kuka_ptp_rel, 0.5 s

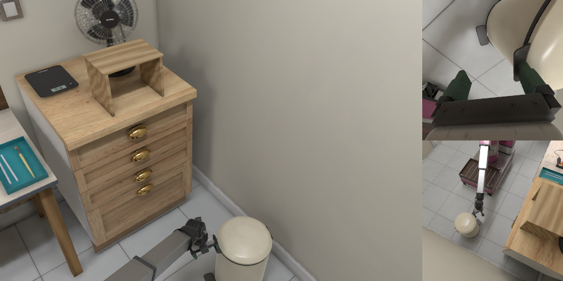R joints -20 66 209 215 -13 -55 -42, 818 277 354, 26 -10 -96, 89 -36 28, 94. Camera 237 -383 1771, 50 56 -66, 77 -63 4

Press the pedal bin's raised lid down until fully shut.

PTP_REL {A1 -0.56, A2 2.25, A3 -13.2, A4 -13.2, A5 0.18, A6 -2.30, A7 0.06}
